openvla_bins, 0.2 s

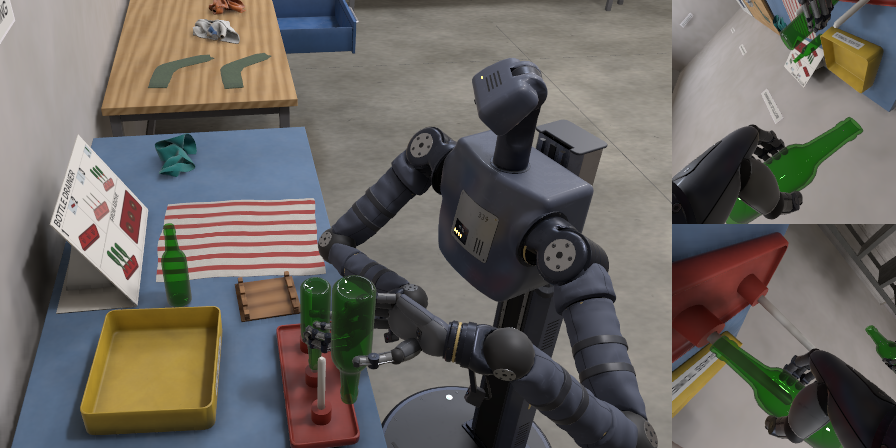R -48 211 1402, -99 -16 5, -14 62 -77, 51, tips 15 11 124, 21 77 125, 4 77 125, -12 78 122, -27 76 109. L 24 174 1000, -94 19 -29, 35 55 -76, 54, tips 15 -12 124, 21 -81 125, 4 -81 125, -12 -81 122, -27 -80 109. Base. Camera 1163, 2 -81 -58

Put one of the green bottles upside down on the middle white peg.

128 134 132 128 128 128 96 128 128 128 128 128 128 128 128 128 128 128 128 128 128 128 128 128 128 128 128 128 104 128 128 128 128 128 128 128 128 128 128 128 128 128 128 128 128 128 128
